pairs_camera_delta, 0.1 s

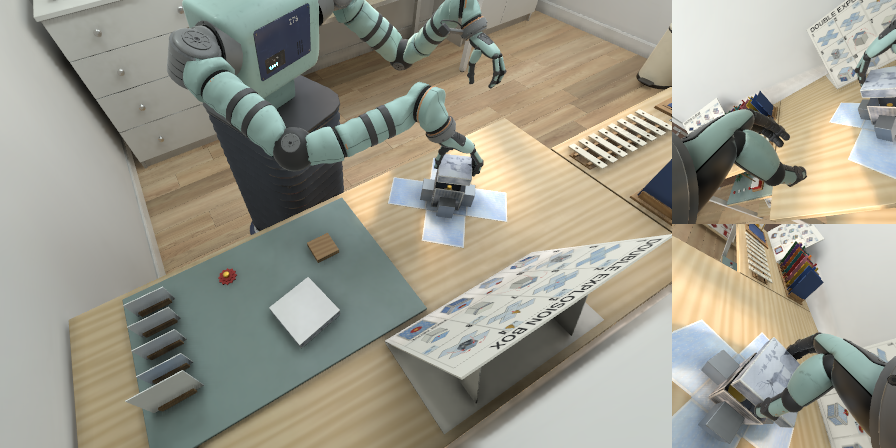R 292 -140 853, 6 59 80, 97 16 -19, 73, tips 13 -2 104, 17 84 105, 3 84 105. L 388 -378 921, 4 79 62, -73 -39 56, 41, tips 13 -13 104, 18 -67 105, 3 -66 105. Base. Camera 740, -7 -59 -80

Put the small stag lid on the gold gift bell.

R: position x=+1 y=+0 z=+2 rotation rx=-0.5 ry=-1.9 rz=+0.8 grip=-15 thumb thumb_x=+0 thumb_y=+11 thumb_z=+1 index index_x=+1 index_y=-6 index_z=+2 middle middle_x=+0 middle_y=-4 middle_z=+0 | L: position x=+0 y=+0 z=+0 grip=+1 thumb thumb_x=+0 thumb_y=+0 thumb_z=+0 index index_x=+0 index_y=+1 index_z=+0 middle middle_x=+0 middle_y=+0 middle_z=+0
